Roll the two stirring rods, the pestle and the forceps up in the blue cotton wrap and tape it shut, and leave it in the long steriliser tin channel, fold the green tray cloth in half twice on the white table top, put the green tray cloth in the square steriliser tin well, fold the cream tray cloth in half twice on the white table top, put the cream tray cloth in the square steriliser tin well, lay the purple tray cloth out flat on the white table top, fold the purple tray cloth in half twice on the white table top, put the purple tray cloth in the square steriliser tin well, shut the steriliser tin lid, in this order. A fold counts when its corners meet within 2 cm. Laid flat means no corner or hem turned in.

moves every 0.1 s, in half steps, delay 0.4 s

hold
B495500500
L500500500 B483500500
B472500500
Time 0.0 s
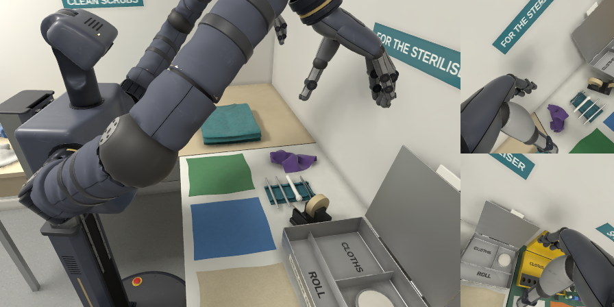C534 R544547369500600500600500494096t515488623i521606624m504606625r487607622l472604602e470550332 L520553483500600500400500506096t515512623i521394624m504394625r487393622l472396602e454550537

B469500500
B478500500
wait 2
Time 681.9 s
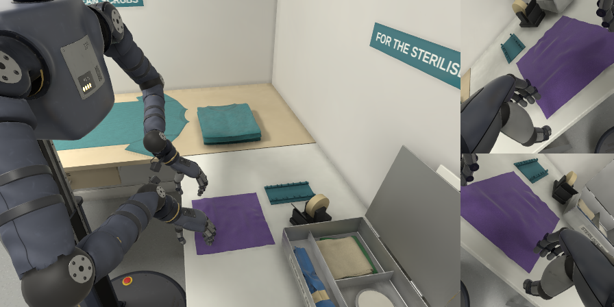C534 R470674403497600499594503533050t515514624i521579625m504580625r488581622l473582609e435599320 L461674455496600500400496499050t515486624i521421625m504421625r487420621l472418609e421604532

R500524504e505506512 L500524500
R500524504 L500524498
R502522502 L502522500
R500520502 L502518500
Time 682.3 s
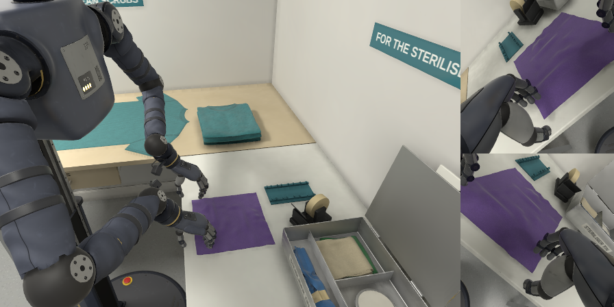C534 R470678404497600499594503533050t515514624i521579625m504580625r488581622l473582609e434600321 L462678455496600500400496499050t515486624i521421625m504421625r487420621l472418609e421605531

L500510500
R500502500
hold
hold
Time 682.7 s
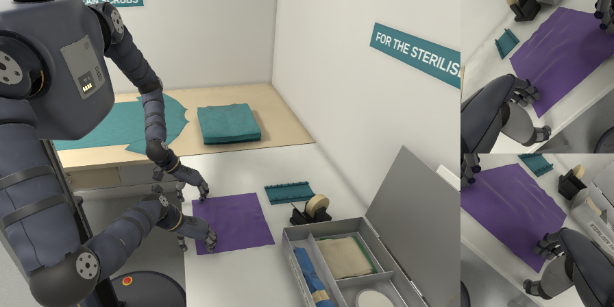C534 R471683404497600499594504533050t515514624i521579625m504580625r488581622l473582609e434602323 L462683455496600500400496499050t515486624i521421625m504421625r487420621l472418609e420606529

R490500499 L490502499m500499501
R479500496 L480500498
R473500495 L472500497
R471500495 L470502497e494502501
R471500495 L471502495e494502499
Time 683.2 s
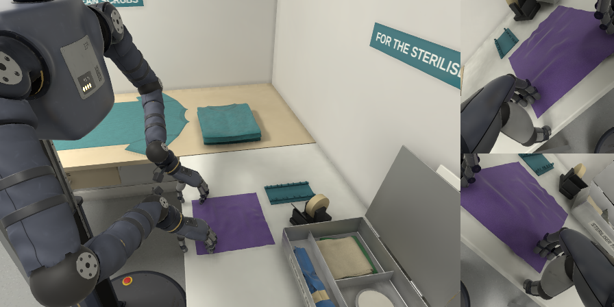C534 R471684404497600499594503533050t515514624i521579625m504580625r488581622l473582609e434602324 L462684455497600500400497499050t515486624i521421625m504421625r487420621l472418609e420607529

R471500495 L474502497
R473500495 L472502497m499501500
R473500495 L470502497
R473500495 L472502497
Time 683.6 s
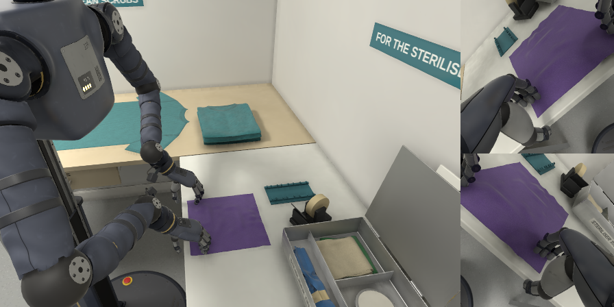C534 R465684404497600499594503533050t515514624i521579625m504580625r488581622l473582609e431603322 L456684454497600500400497499050t515486624i521421625m504420625r487420621l472418609e418607529

R478500496 L478502496m500501500
R488500497 L488500497
L496500498m501501500
hold
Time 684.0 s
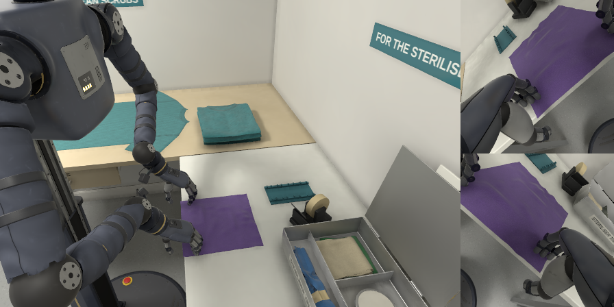C534 R459684403497600499594503533050t515514624i521579625m504580625r488581622l473582609e427603321 L451684454497600500400497499050t515486624i521421625m503420625r487420621l472418609e415607529

hold
hold
R500496502500500498500 L500496500500500498500
R500492502501500494500e500498498 L500494500501500494500
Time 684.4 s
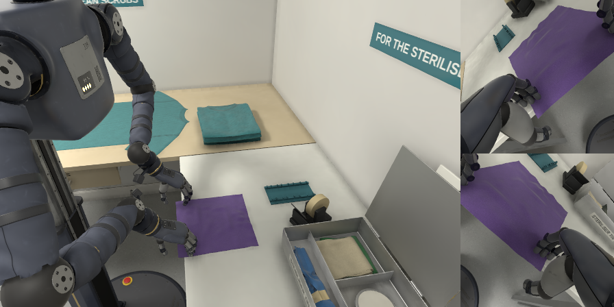C534 R456684402497600499594503533050t515514624i521579625m504580625r488581622l473582609e426603320 L447684453497600500400497499050t515486624i521421625m504421625r487420621l472418609e413608529

R500496500505500489500e492500497 L500498500501500488500
R500502498507500485500 L498502500500500484500m500499500
R498506498506500483500 L498504500500500482500
R498504498506500483500 L498504498500500482500
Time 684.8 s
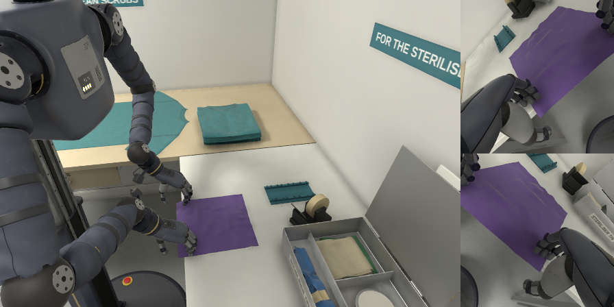C534 R456683402498600499594502533050t515514624i521579625m504580625r488581622l473582609e425603320 L447683453498600500400498499050t515486624i521421625m504421625r487420621l472418609e413608529

R500504500506500483500 L498504500500500482500
R500506500506500483500 L500506500500500482500
R500506500506502483500 L502506500500500482500
R498504500504502483500 L500504500500500482500e497506490
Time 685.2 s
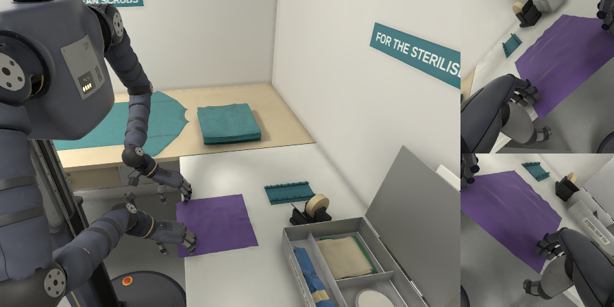C534 R456684402509600503594490533050t515514624i521579625m504580625r488581622l473582609e422604319 L448684453510599500401510499050t515486624i521421625m504421625r487420621l472418609e410608528

R498504500504500481500 L498504500500500482500
R500506498506500481500 L500504500500500482500
R500506500506500483500 L498506500502500484500
R498506500506500483500 L498506500502500482500
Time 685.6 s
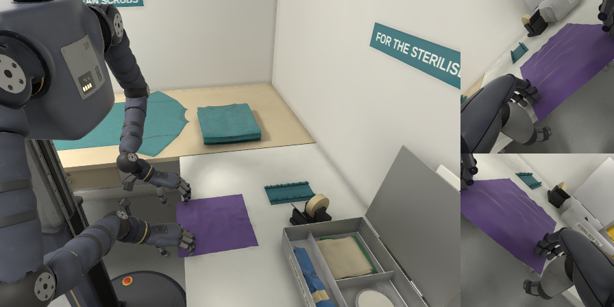C534 R457685402522597507592477531050t515514624i521579625m504580625r488581622l473582609e417606319 L448685453524597500403524499050t515486624i521421625m504420625r487420621l472418609e407610527

R498506498506500483500 L498506500500500482500
R498506500506500483500 L496506500500500482500
R498506500506500483500 L496508500500500482500
R496506498506500483500 L498508500500500484500
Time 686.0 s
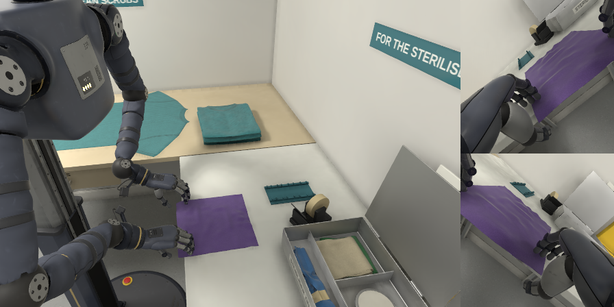C534 R457685402535593511588463530050t515514624i521579625m504580625r488581622l473582609e413607320 L449686453537593501407537499050t515486624i521421625m504420625r487420621l472418609e406611524

R498506498506500483500e501508512 L498506498500500484500
R498506500506500483500 L498506498500500482500
R500508500504500483500 L498506500500500482500
R500508500505500485500 L500506500500500484500
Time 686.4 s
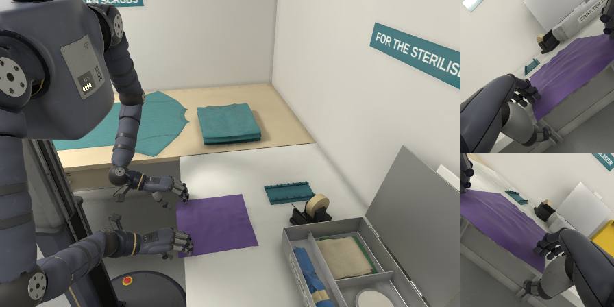C534 R457687402547587516582451528050t515514624i521579625m504580625r488581622l473582609e411609322 L448687453549587501413549499050t515486624i521421625m504420625r487420621l472418609e404613521

R509504505505500489500 L510506501501500488500
R521502508503500494500 L522504502
R527502507 L528502503500500498500
R523502506 L526502503
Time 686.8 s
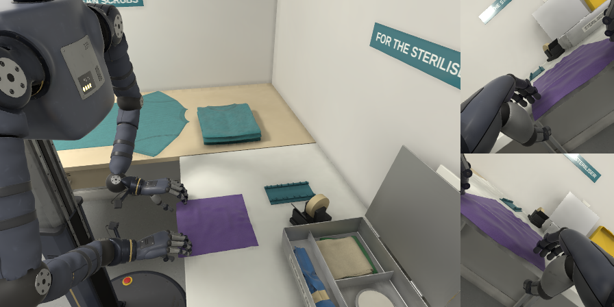C534 R457688402557580519575440526050t515514624i521579625m504580625r488581622l473582609e410611325 L449688453561580501420561499050t515486624i521421625m504420625r487420621l472418609e403615517

R513500505 L514500501
R504500502
hold
hold
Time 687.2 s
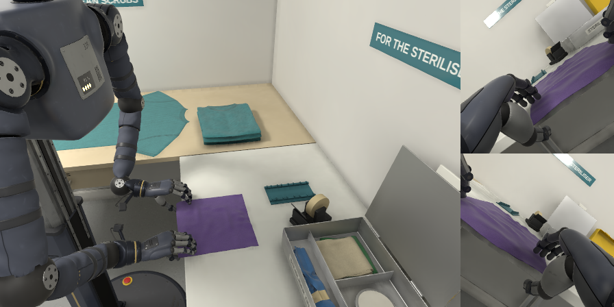C534 R462688404560577521573436525050t515514624i521579625m504580625r488581622l473582609e412613328 L453689453564577501423564499050t515486624i521421625m504420625r487420621l472418609e404616515

R498494500t500504500i500496500m500496500r500496500l500495500 L498496500t500496500i500504500m500504500r500504500l500505500
R496490498t500512500i500488500m500488500r500488500l500488500 L496490500t500488500i500512500m500512500r500512500l500513500
R494488499i500488500m500488500r500488500l500488500 L494488499m500512500
R494488499t500511500i500492500m500489500r500489500l500493500 L494488499t500489500i500511500m500511500r500511500l500505500
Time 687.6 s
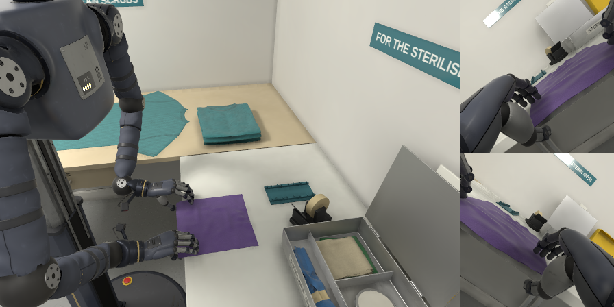C534 R463688404561577521573436525050t515514624i521579625m504580625r488581622l473582609e412613329 L454688453564577501423564499050t515486624i521421625m504420625r487420621l472418609e405616515

R494488499t500503500i500495500l500495500 L494488499t500498500i500501500m500501500l500504500
R496490498t500503500 L496488498t501494498i500503499m500501499r500505500l500505500
R498490498t500502499i500497499r500493500l500492500 L498488500t500501500i500499500m500501500r500502500l500504500
R498488498t501507498i500495499m500498499l500493500 L498490500t500497500i500503500r500504500l500505500
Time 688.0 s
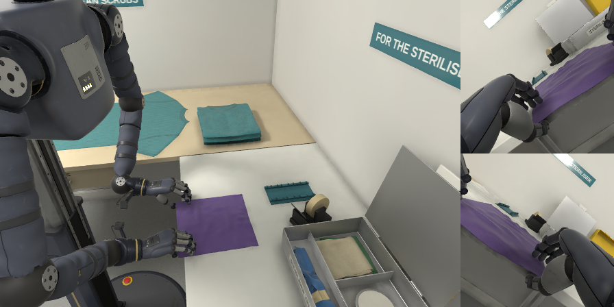C534 R462686404560577521573436525029t515525624i521568626m504569625r488569622l473570609e412612328 L453686453564577501423564499029t515475624i521431625m504431625r487431621l472430609e404616516

R498488500t500501500i501500500m499500500r500501500l500501500 L498490500t500495500i500504500m500503500
R498488500i500501501m499500500 L498488500t500499500i500502500m500501500r500499500l500499500
R498488500m500501500 L498488500t500499500m500501500r500502500l500502500
R500488500 L500488500t500502500r500497500l500497500
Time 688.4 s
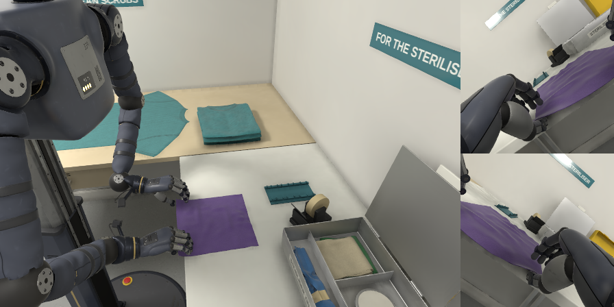C534 R461684404560577521573436525020t515529624i521564625m504564625r488563622l472564609e411612326 L453684453564577501423564499023t515471624i521434625m504434625r487436621l472434609e404615517

R506490499 L504490502
R510494501 L508494501t500501500
L508496501e510500501
hold
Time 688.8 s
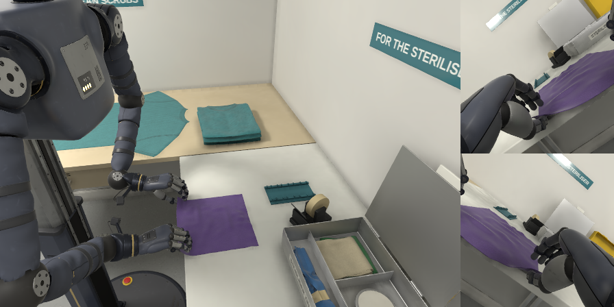C534 R460681404560577521573436525020t515529624i521564626m504564625r488565622l472567609e411611324 L452681453564577501423564499018t515469624i521436625m504436625r487438621l472436609e403614519

L500500500
hold
Rt500505500i500494499m500497500r500495499l500496500 Lt500497500i500503500m500504500r501504500l500504500
Rm500496500r500494499l500495500 Li500504500m500505500l500505500
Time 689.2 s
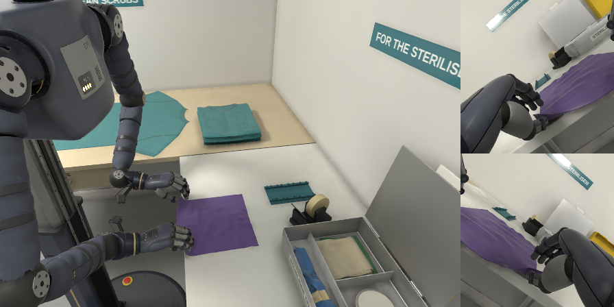C534 R462680404560577521573436525020t515529624i521564626m504564625r488565622l472567609e411610324 L454680453564577501423564499019t515470624i521436625m504436625r487435621l472433609e404614520

Rt500505500i500494500m500496500l500495500 L500502500m500505500r500504500l500505500
Rt500504500i500496500m500496500r500495500l500495500 Lt500497501i500504500m500505500r500504500l501505500
Rt500504500i500496500m500496500r500496500l500495500 Li500504500m500505500r500504500l501505500
Rt500504500i500495500m500496500r500496500l500495500 Lt500497500i500504500m500505500r500504500l500505500
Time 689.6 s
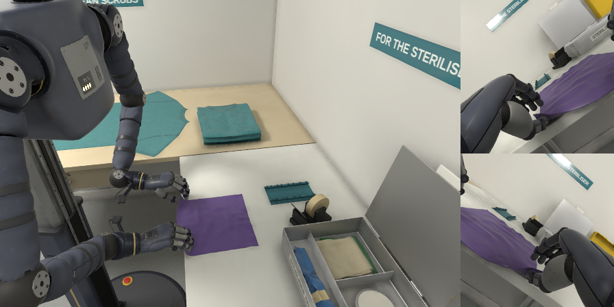C534 R462680404560577521573436525016t515531624i521561625m504563625r488563622l472565609e411610324 L453680453564577501423564499016t515469624i521437625m504438625r487437621l472435609e405614520

Rt500504500i500495500m500495500r500496500l500495500 Lt500495500i500504500m500505500r500505500l500505500
Rt500504500i500495500m500495500r500496500l500495500 Lt500495500i500504500m500505500r500504500l500505500
Rt500505500i500494499m500495500r500496500l500495500 Lt500495500i500504500m500505500r500505500l500505500
Rt500506500m500495500r500496500l500494500 Lt500495500i500505500m500505500r500505500l500505500
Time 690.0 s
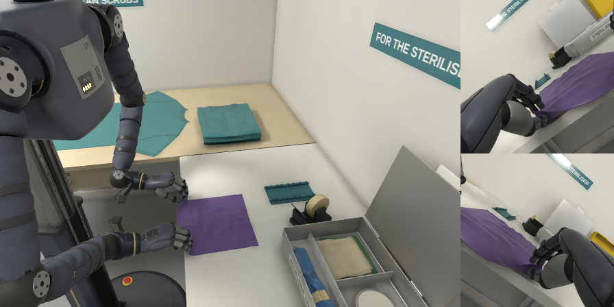C534 R462680404560577521573436525005t515536624i521555625m504558625r488557621l472559609e411610324 L453680453564577501423564499008t515466625i521442625m504444625r488442621l473442609e405614519

Rt500507499i500495498m500495500r500496500 Lt500494500i500505500m500504500r500505500l500504500
Rt500507499m500495500r500496500 Lt500493499i500506499r500505500
Rt501506498m500499499r500497500 Lt500492499
Rt501511496i499494498m500498498 Lt500493497m500503498
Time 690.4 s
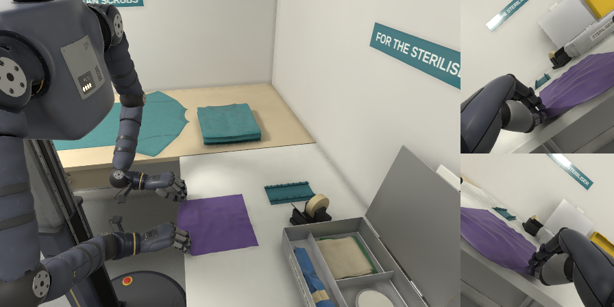C534 R462680404560577521573436525000t515539625i521551626m504552625r488552621l472552609e411610324 L453680453564577501423564499000t515461625i521447625m504450626r488448622l472448609e405614519

Rt501513496i499493498 Lt500488496i499507498m500505498
Rt501512496 Lt500487495i499508497
hold
R500502500m501497499
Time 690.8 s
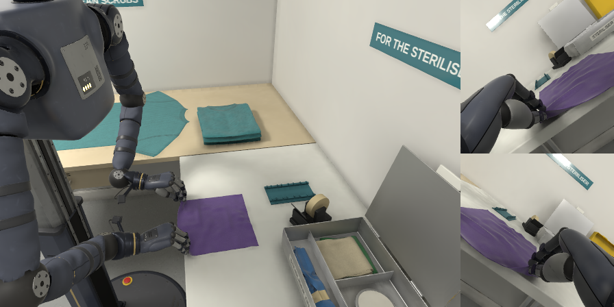C534 R462680404560577521573436525000t515540626i522550625m504550626r488548622l472549609e411610324 L453680453564577501423564499000t516460626i522448626m504451627r487453622l472451609e405614519

L500502500m501503498
R500502500
R500502500 L500502500
R500502500 L500502500
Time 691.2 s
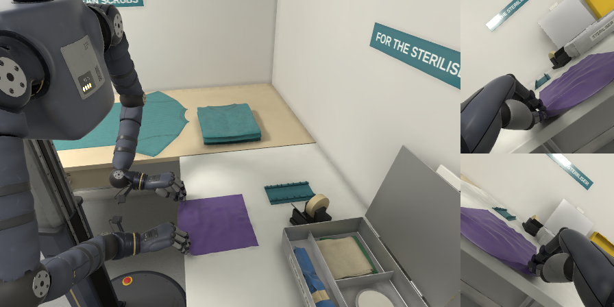C534 R462680404560577521573436525000t514542625i521548625m503551625r488547621l472549609e411610324 L453680453564577501423564499000t516460625i522449626m504453626r488453622l472451609e405614519

R500502500 L500502500
hold
hold
R504486502498500500500 L504488502
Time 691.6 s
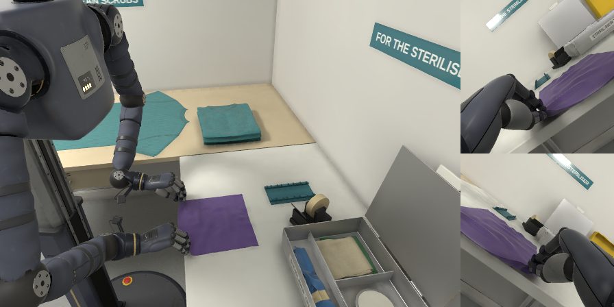C534 R462681404560577521573436525000t514542625i522548625m504550626r488547621l472549609e411610324 L453681453564577501423564499000t516460625i522449626m504452626r488453622l472451609e405614519

R510472501498500502500 L508474501500500502500
R514464503498500504500 L512464503500500504500
R519458504499500506500 L516460502501500506500
R522460504497500508500e518482480 L521462504499500510500
R526464503497498510500 L525466505497500512500
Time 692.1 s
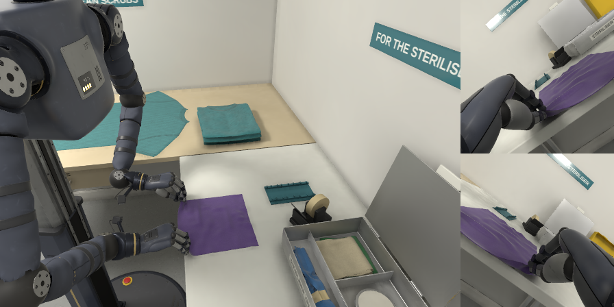C534 R462680404560577520573436525000t514542625i522548625m504550626r488547621l472549609e411610324 L454680453564577501423564499000t516460625i522449626m504452626r488453622l472451609e405614520

R526468503497498514500 L527470507497500512500
R527472505495500515500 L525474505499502514500
R525476505495500515500 L522476504499502514500
R524480504497500514500 L522480504497500514500e522486518
